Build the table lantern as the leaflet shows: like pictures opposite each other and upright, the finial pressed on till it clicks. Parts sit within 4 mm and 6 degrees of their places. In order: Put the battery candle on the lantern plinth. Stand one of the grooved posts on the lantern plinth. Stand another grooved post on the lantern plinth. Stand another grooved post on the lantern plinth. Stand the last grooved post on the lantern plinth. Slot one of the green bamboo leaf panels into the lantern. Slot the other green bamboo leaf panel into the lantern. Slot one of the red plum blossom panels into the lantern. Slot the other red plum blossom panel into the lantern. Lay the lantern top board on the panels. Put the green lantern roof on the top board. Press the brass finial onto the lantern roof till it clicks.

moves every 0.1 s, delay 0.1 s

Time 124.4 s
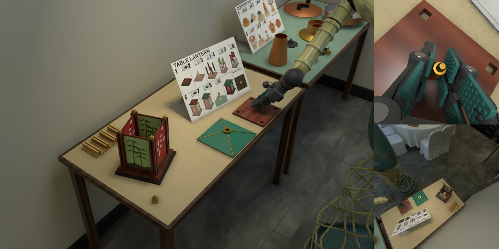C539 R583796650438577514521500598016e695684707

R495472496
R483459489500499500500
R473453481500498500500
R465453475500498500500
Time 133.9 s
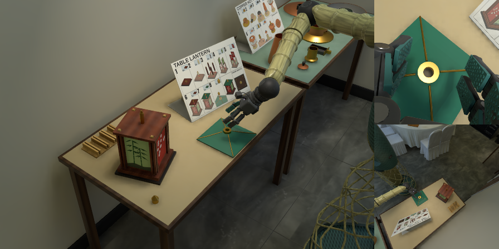C539 R544779602437576514522500597063e638697691

R492525500
R494522501501499500500
R496516500
R499508500500500500500
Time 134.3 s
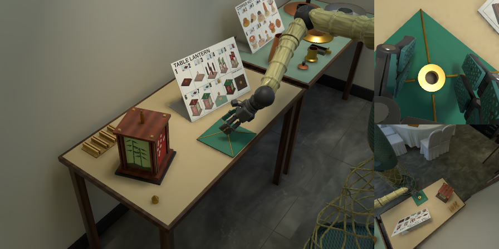C539 R541789602437576515521499598062e635701688

hold
R500499500
R499499500500500500460
R499499500500500500460
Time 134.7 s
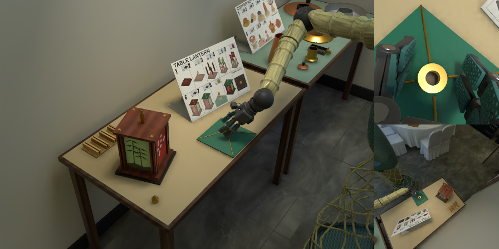C539 R541790602437576514522499598062e635701688

R500499499500500500460
R501500499500500500460
R500500499500500500490
R500500500500500500490
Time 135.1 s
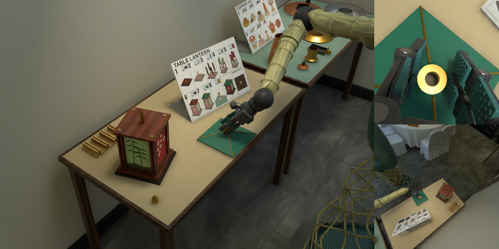C539 R541790602437576514522500598037e635701688

R500500500500500500490
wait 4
R500487499
R499473499
R497456498500499500500e504481506
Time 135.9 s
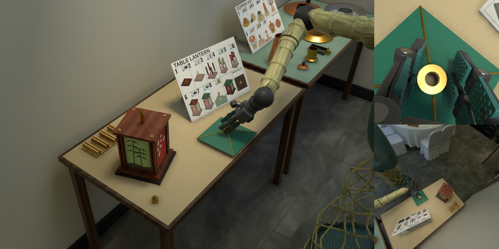C539 R541785602437576514522500598037e636698689

R494446496500498500500e504479506
R489441494500497500500
R485441492500496500500
R480443490500495500500
